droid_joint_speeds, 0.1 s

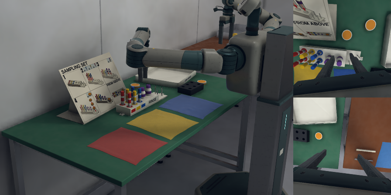R joints 106 76 -74 122 -70 113 -129, 420 -430 258, 0 0 -100, 0 -100 0, 128. L joints 94 44 -86 105 95 -96 79, 589 231 132, -1 0 -100, 29 -96 -1, 62. Torso joints 614. Base. Camera -820 2006 899, 57 -73 -36, -79 -62 1

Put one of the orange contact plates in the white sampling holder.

[0.00, 0.00, 0.00, 0.00, 0.00, 0.00, 0.00, 0.00, -0.04, -0.15, -0.03, -0.33, -0.05, 0.02, 0.47, 0.49, 0.000, 0.000, 0.000, 0.00]
